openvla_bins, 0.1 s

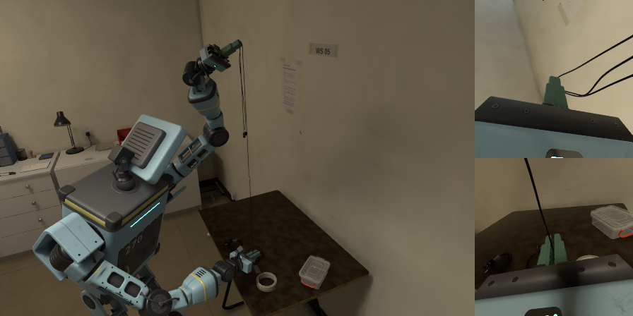R 88 444 1398, 70 -13 70, 71 23 -67, 5. L 0 -384 1018, 80 -34 -50, 55 9 83, 0. Camera 1084, -7 -92 -39

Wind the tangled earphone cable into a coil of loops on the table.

128 130 129 128 128 128 0 128 128 128 128 128 128 1
